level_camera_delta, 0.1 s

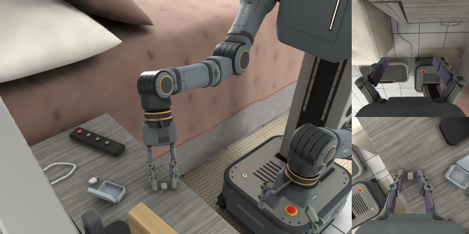R -32 599 533, 7 88 -47, -99 0 -15, 32. L 241 649 450, -7 100 -5, -63 0 77, 106. Camera 1301, 0 61 79, 100 1 0

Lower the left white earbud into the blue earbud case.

R500502500500500500477 L500500500
